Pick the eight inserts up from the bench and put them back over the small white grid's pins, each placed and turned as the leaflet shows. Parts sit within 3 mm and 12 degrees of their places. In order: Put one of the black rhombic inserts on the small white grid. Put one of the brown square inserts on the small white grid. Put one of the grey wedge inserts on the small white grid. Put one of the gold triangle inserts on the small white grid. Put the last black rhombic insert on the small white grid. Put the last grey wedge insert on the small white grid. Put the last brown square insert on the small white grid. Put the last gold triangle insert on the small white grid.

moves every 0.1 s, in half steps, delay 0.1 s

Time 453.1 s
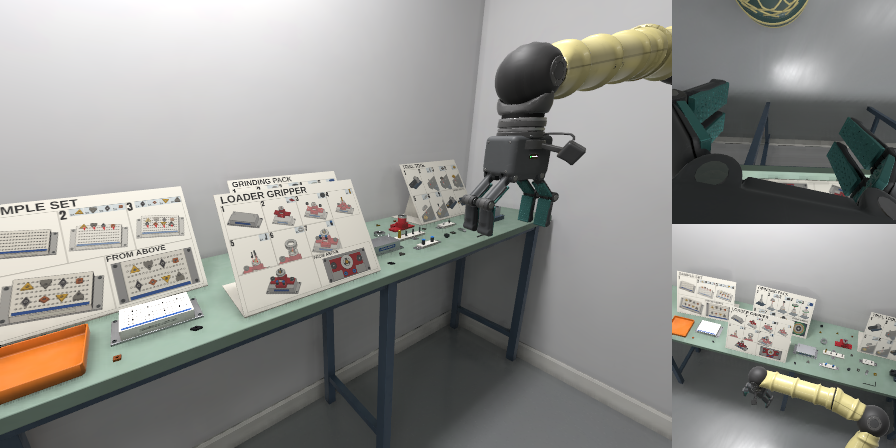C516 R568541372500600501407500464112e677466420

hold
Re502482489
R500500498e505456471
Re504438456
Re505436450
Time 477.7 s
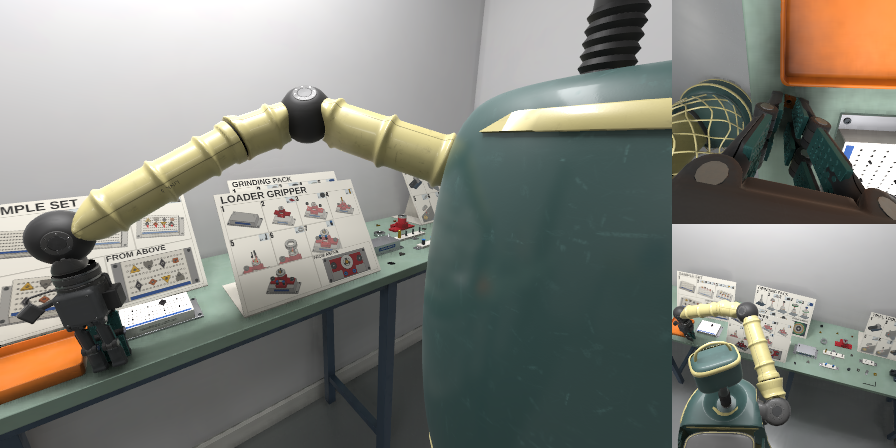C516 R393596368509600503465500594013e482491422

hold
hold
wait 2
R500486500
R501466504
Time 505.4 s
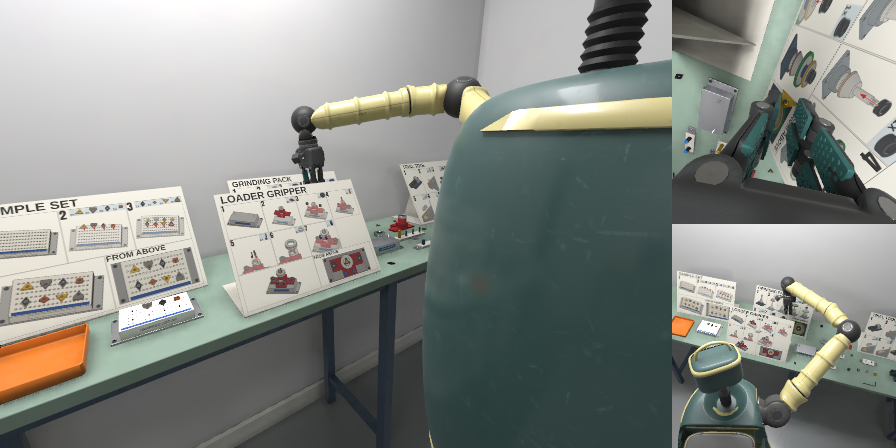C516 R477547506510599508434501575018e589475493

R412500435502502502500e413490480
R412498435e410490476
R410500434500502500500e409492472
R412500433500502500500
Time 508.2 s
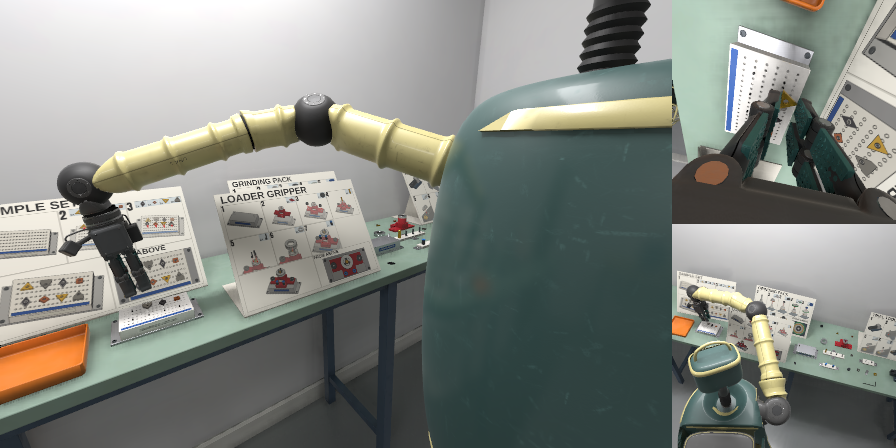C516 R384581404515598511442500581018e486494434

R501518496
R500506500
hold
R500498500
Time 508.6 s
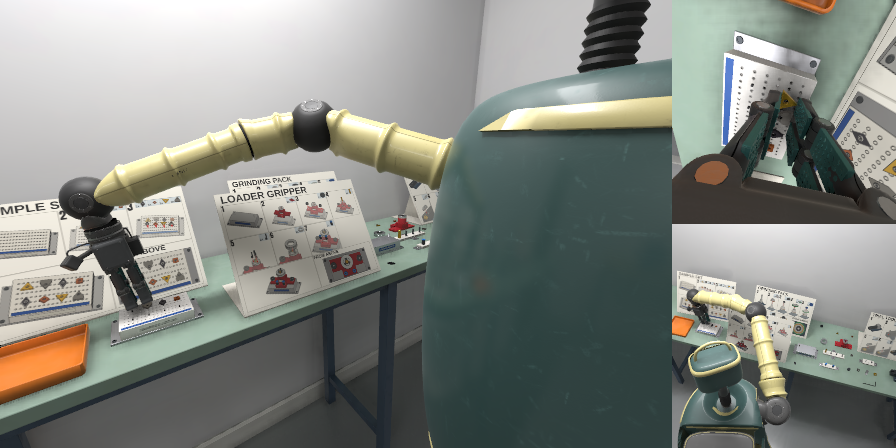C516 R384586403515598511443500582018e485497433

hold
R500504498
R500508498
R498508498
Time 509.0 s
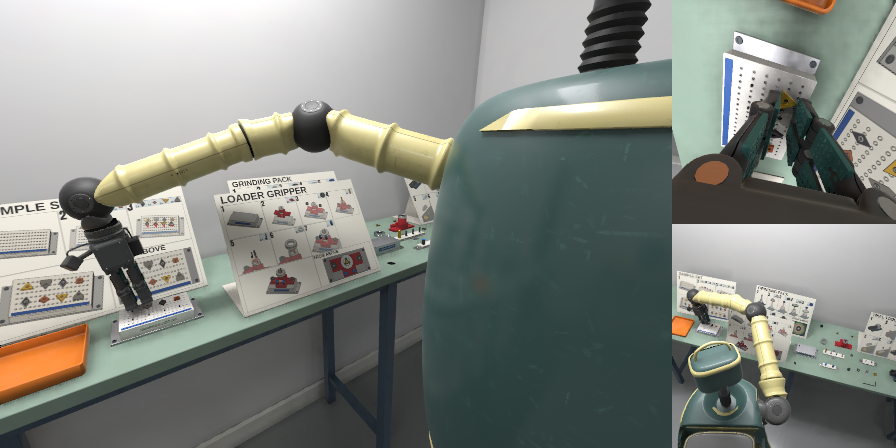C516 R384587403515598511443500582018e485497433

R498508500
R500508500
R502508500
hold
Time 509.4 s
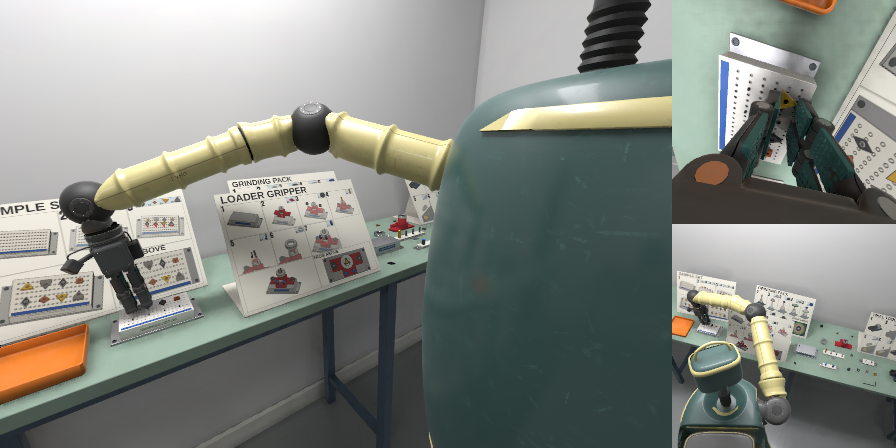C516 R384589403515598511443500582018e484498433

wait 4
R500502500
hold
hold
R502502500500500500510
R502502500500500500505
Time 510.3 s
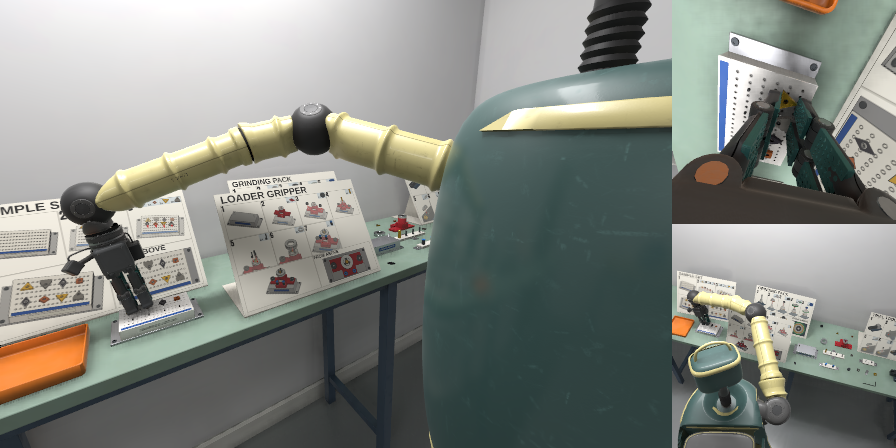C516 R384589402515598510443500582022e484498434

R500502502
hold
R502490498
R507470493
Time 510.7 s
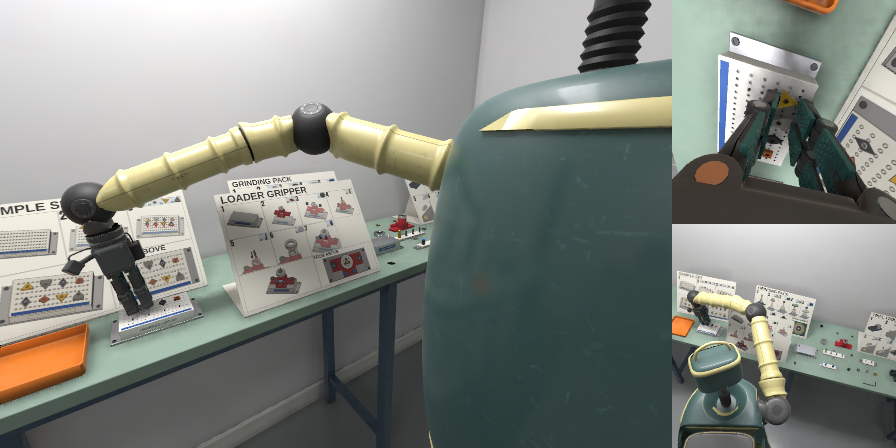C516 R384588402515598510443500582023e485498434

R518446476500500500511
R534432453
R549432436e523436494
R560440432500502498500e525434493
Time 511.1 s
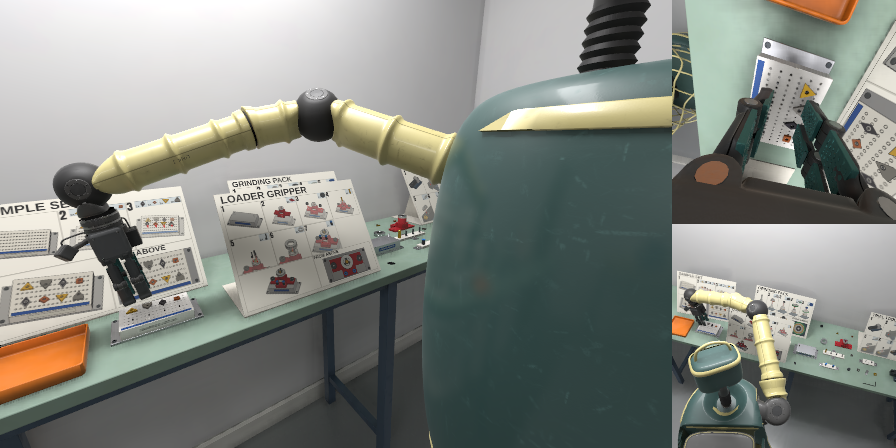C516 R391576394514598511443499582034e489487433

R575456447500504498500
R592476479498506500500
R606490510498506500500
R610496530498506498500
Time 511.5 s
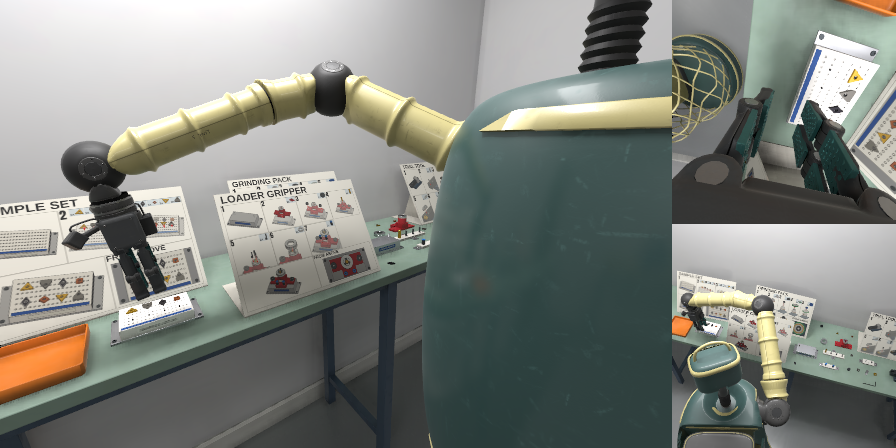C516 R410569388513599510445499584034e499474440

R606498535498506498500
R605498539498506498500
R606500541498506498500
R604500543500506500500e580468554
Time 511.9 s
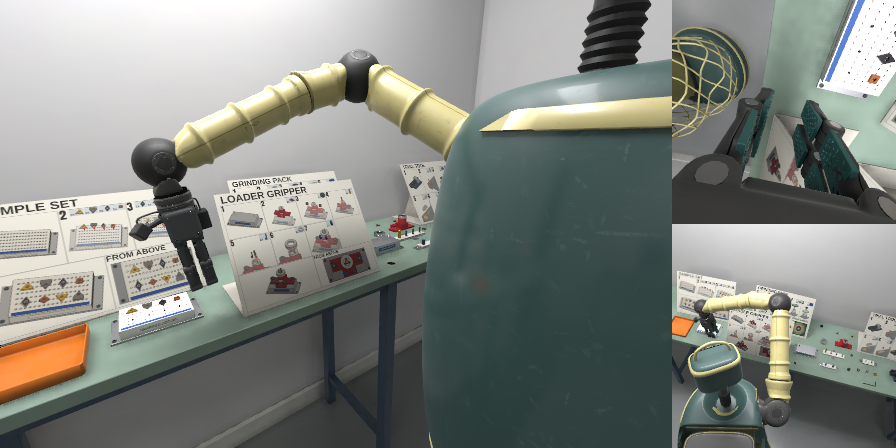C516 R430569394513599509449500586034e511468451

R604500543500506500500e583468551
R604498543500506498500e585474553
R605500547498506498500e587480553
R605502547498506498500e591484552
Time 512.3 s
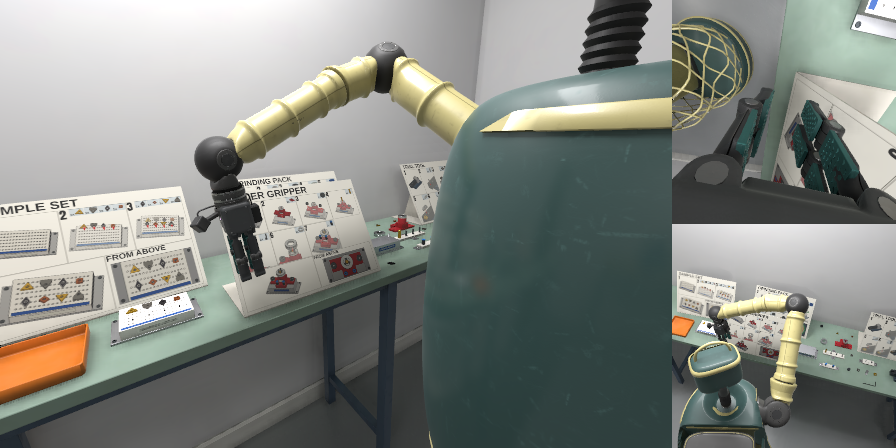C516 R452569403513599508452499588034e529462462

R605500547500506500500e595486549
R605500547500506500500
R603500548500506500500
R601502548500506498500
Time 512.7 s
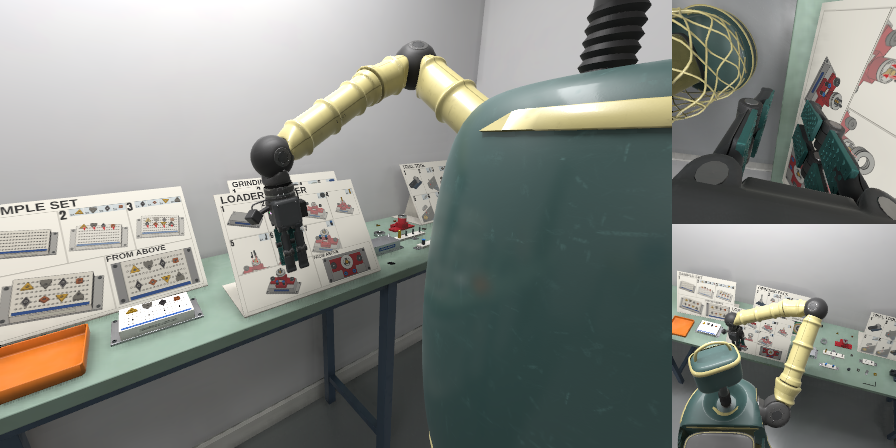C516 R478569414512599506457500590034e556458475

R601500548500506498500
R601500550500506498500
R601500552500506500500
R601502552500506500500
